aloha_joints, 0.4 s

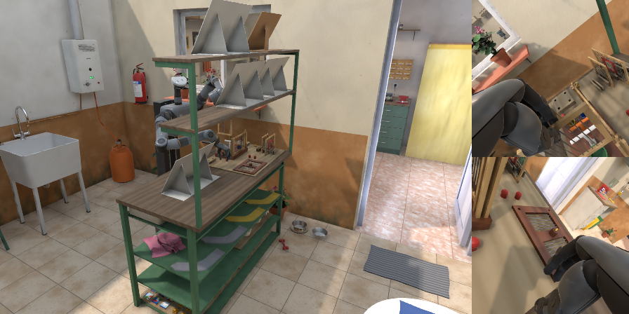R joints 37 52 -40 114 50 -67 24, 590 -124 995, 0 -1 -100, 84 55 0, 37, tips 17 20 124, 26 73 125, 6 73 125, -13 40 67. L joints 142 36 -120 80 -58 111 -42, 480 59 1263, 2 8 -100, 4 -100 -8, 0, tips 16 -38 123, 24 -54 124, 6 -54 124, -14 -43 57. Torso joints 710. Base. Camera 1816 -1952 1857, -49 80 -36, 85 52 0
[2.478, 0.625, -2.095, 1.389, -1.008, 1.936, -0.740, 0.00, 0.016, -0.038, 0.123, 0.024, -0.054, 0.124, 0.006, -0.054, 0.124, -0.014, -0.043, 0.057, 0.645, 0.909, -0.704, 1.990, 0.878, -1.163, 0.414, 0.38, 0.017, 0.020, 0.124, 0.026, 0.073, 0.125, 0.006, 0.073, 0.125, -0.013, 0.040, 0.067, 0.710, 0.000, 0.000, 0.000]

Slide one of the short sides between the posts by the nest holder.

[2.467, 0.625, -2.094, 1.409, -1.010, 1.918, -0.719, 0.01, 0.020, -0.062, 0.112, 0.023, -0.041, 0.119, 0.006, -0.043, 0.119, -0.013, -0.043, 0.056, 0.644, 0.909, -0.704, 1.990, 0.878, -1.163, 0.414, 0.38, 0.017, 0.020, 0.124, 0.026, 0.073, 0.125, 0.006, 0.073, 0.125, -0.013, 0.040, 0.066, 0.710, 0.000, 0.000, 0.000]
